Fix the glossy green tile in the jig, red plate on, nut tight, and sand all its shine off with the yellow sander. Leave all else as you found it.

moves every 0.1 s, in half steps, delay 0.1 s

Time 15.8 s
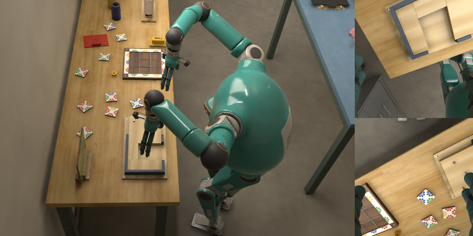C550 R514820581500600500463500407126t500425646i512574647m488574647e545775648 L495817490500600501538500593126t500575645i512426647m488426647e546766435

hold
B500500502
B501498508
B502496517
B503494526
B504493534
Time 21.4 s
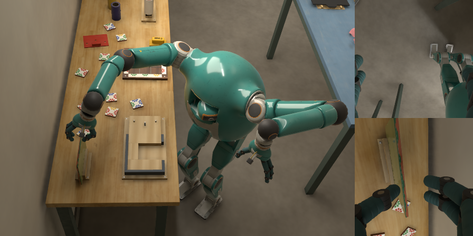C550 R420823491466594499406466496031t500474644i512521645m488521645e461781563 L593817461499600500427500568126t500575645i512426647m488426647e662766489

Rt500499501i500504501m500504501
hold
R502500498
hold
hold
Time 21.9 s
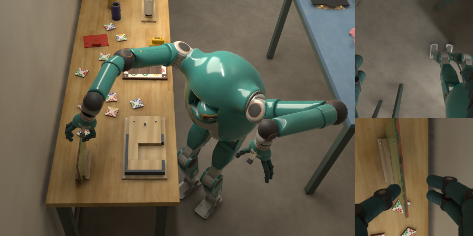C550 R421823491466594498406465496034t500474645i512525646m488525646e461781562 L593817461499600500427500568126t500575645i512426647m488426647e662766489

hold
R501530504t500504500i500496500m500496500
R501562506500498500500e479518520
R499578506t500504500e477526518
R501574504t500504500i500496500m500496500e482524513
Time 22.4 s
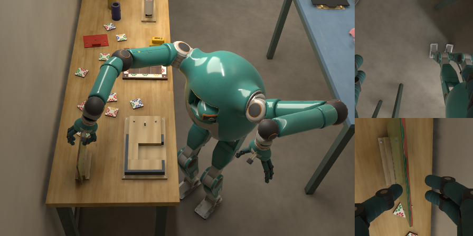C550 R421831491465594498406465495028t500477645i512522646m488522646e459783564 L593817461499600500427499568126t500575645i512426647m488426647e662766489

R500564502t500504500i500496500m500496500
R500542500t500504500i500496500m500496500
R500524500t500504500i500496500m500496500
Rt500504500i500496500m500496500
Rt500504500i500496500m500496500
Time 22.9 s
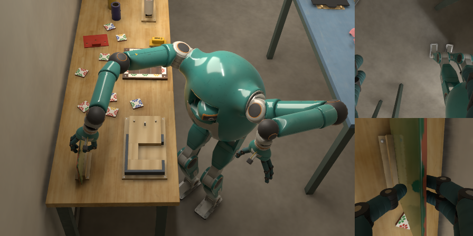C550 R421844492465594498406465495017t500483645i512517646m488517646e456788566 L593817461499600500427500568126t500575645i512426647m488426647e662766489

Rt500504500i500496500m500496500
Rt500504500i500496500m500496500
Rt500504500i500496500m500496500
Rt500504500i500496500m500496500
Rt500499500i500496500m500496500
Rt500504498i500497499m500497499
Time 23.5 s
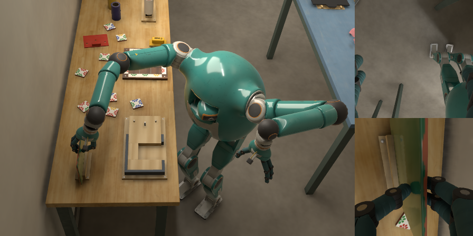C550 R421844492466594498406466495006t500488646i512511647m488511647e456788566 L593817461499600500427500568126t500575645i512426647m488426647e662766489

Rt500515493i500490495m500490495
R500502500t500525486i500483491m500483491
R500498500t500527484i500481490m500481490
R500482500t500525485i500480490
R500464500m500481490
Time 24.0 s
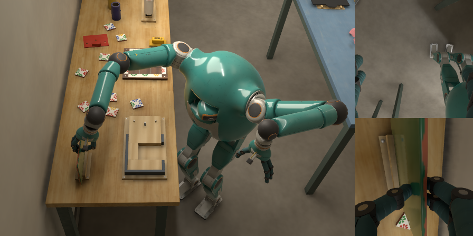C550 R421844492466594498406466495002t500491644i512509646m488509646e456788566 L593817461499600500427500568126t500575645i512426647m488426647e662766489

R500454500t500524486
R500452500
R500452500
R500456500
R502474500
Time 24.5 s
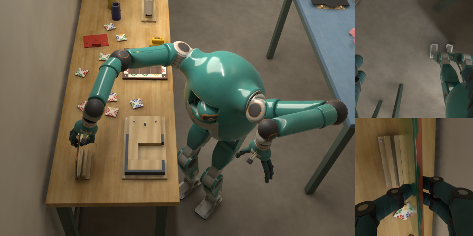C550 R421832492466594498406466495001t500490644i512509646m488509645e457784566 L593817461499600500427500568126t500575645i512426647m488426647e662766489

R502490500
hold
hold
R526498508501482494500
R551496516502462486500
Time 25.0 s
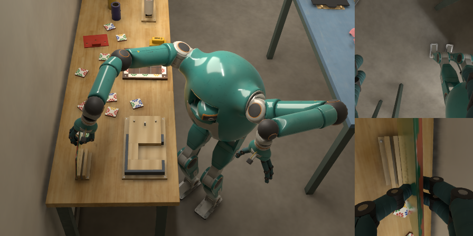C550 R421830492466594498406466493001t500490644i512509646m488508645e458783565 L593817461499600500427500568126t500575645i512426647m488426647e662766489

R563494522506438479500e478488548
R563496522510418476500
R562498520514408475500
R560500518517406479500
R558500516518406485500
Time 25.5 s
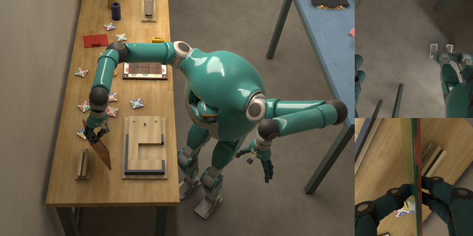C550 R439830497490599491429487431001t500490644i512508645m488508645e453782575 L593817461499600500427500568126t500575645i512426647m488426647e662766489

R555500515516406489500e503502493
R555500515513404494500e504496497
R555500515508402499500
R556502517504404499500
R556504517502404500500
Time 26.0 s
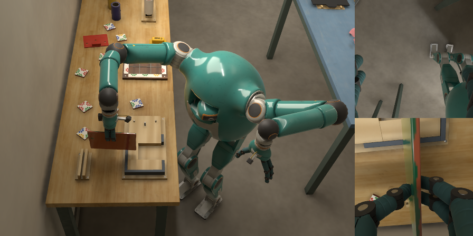C550 R454830501500600500511500401001t500490644i512508645m488508645e452784575 L593817461499600500427500568126t500575645i512426647m488426647e662766489

R558502516501404506500e497498507
R560504516504404513500e501492506
R560504516508406523500e507490493
R562506516511410529500e512486486
R566506517516412536500
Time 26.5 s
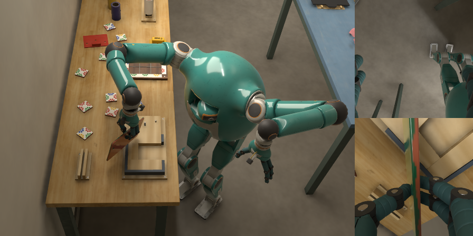C550 R472832507483599500588515455001t500490644i512508645m488508645e453783576 L593817461499600500427500568126t500575645i512426647m488426647e662766489

R570510520519418541500
R581512521518438548500t500525485i500482491m500483492e550450451
R583516522514464548500e579424438
R573518522508484537500e580442444
R554522517502496524500e561466455
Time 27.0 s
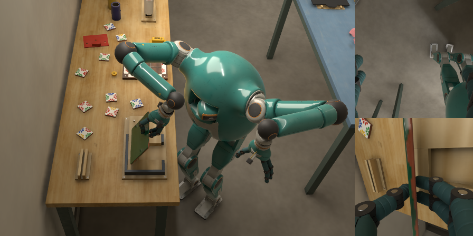C550 R489836512448585497585552504001t500490644i512508645m488508645e464772565 L593817461499600500427500568126t500575645i512426647m488426647e662766489

R528532509500500512500e541484469
R513532502499500506500e527496477
R514534502499500508500
R527534502500500512500
R531532501499500516500
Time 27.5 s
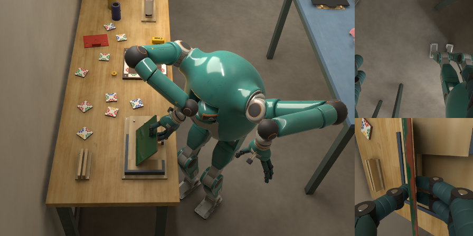C550 R497846514437577497577563504001t500490644i512508645m488508645e477770553 L593817461499600500427500568126t500575645i512426647m488426647e662766489

R527538502499500518500
R523542502499500518500e557512456
R516542501499500516500e566502460
R512542500499500516500e559510465
R508542501500500514500
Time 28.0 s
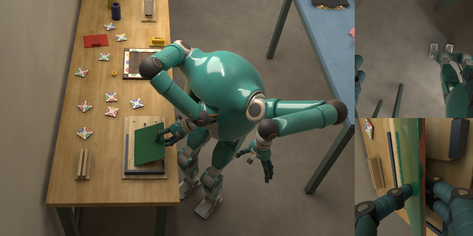C550 R502855514425566496566575503001t500491644i512509646m488509646e490772543 L593817461499600500427500568126t500575645i512426647m488426647e662766489

R504526499499500508500
Rt500523487i500479489m500480490
hold
hold
hold
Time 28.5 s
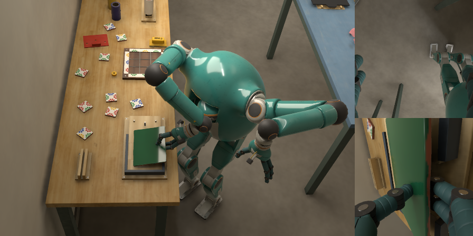C550 R503860514422562496562579503001t500492643i512510646m488510646e496776538 L593817461499600500427500568126t500575645i512426647m488426647e662766489

hold
R500500502
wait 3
R493502497
R487504494500500502500
R483506493
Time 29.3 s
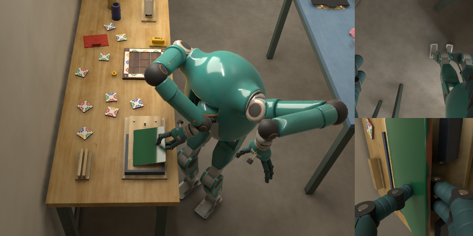C550 R502860514421562496562579503001t500492643i512510646m488510646e495776538 L593817461499600500427500568126t500575645i512426647m488426647e662766489

R485506493500500502500
R485506493500500502500t500522488i500478488m500479489
R486506492
R487508494498500502500
R489510494499498504500
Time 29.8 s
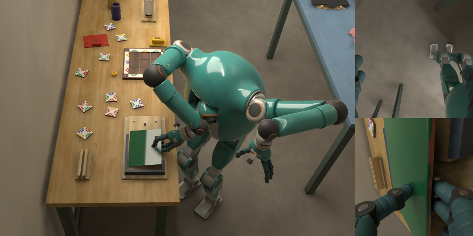C550 R498862512420559496559580503001t500492643i512510646m488510646e494778538 L593817461499600500427500568126t500575645i512426647m488426647e662766489

R495512495501498504500
R497516496501500504500
R498518498499500504500
R497518496499500504500t500520489i500476487m500477488
R498510490
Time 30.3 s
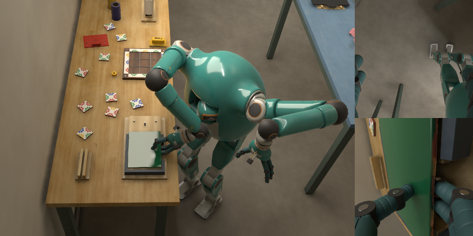C550 R498866511417555496555583503002t500493643i512511646m488511647e497782535 L593817461499600500427500568126t500575645i512426647m488426647e662766489

R500504486
R500502488
hold
hold
hold
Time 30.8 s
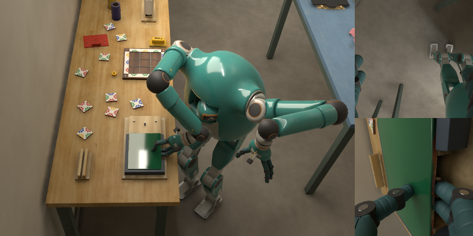C550 R498867509417555496555584503002t500492643i512511646m488511647e498783535 L593817461499600500427500568126t500575645i512426647m488426647e662766489

R498502498500500500500t500515493i500481491m500482491
Rt500505498i500493497m500494497
Rt500499500i500501500m500501500
R498502500t500498500i500502500m500502500
Rt500497500i500503500m500503500
